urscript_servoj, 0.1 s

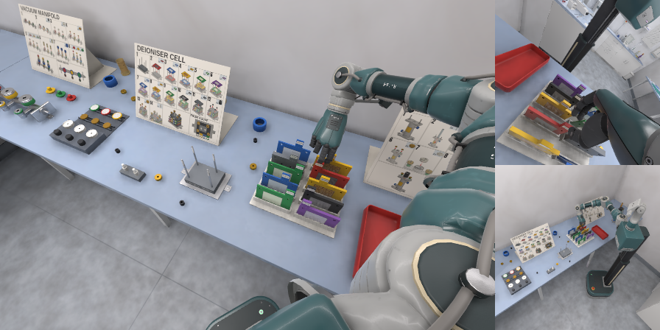R joints 80 75 -104 75 -59 92 46, 386 -441 165, 0 0 -100, -62 78 0, 20, tips 15 29 124, 24 64 125, 6 64 125, -10 40 66, -21 39 59. Torso joints 808. Base. Head -27 55. Camera 117 -39 719, 51 -25 -82, -45 -89 0
servoj([1.4043, 1.3062, -1.8128, 1.3130, -1.0221, 1.6012, 0.8032])
rq_move(202)
set_thumb([0.015, 0.029, 0.124])
set_index([0.024, 0.064, 0.125])
set_middle([0.006, 0.064, 0.125])
set_ring([-0.010, 0.040, 0.066])
set_little([-0.021, 0.039, 0.059])
set_torso([0.808])
set_base([0.000, 0.000, 0.0000])
set_head([-0.4679, 0.9605])

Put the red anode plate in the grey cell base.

servoj([1.3990, 1.3031, -1.8133, 1.3099, -1.0216, 1.5949, 0.8003])
rq_move(195)
set_thumb([0.015, 0.027, 0.124])
set_index([0.024, 0.066, 0.125])
set_middle([0.006, 0.065, 0.125])
set_base([0.000, 0.000, -0.0002])
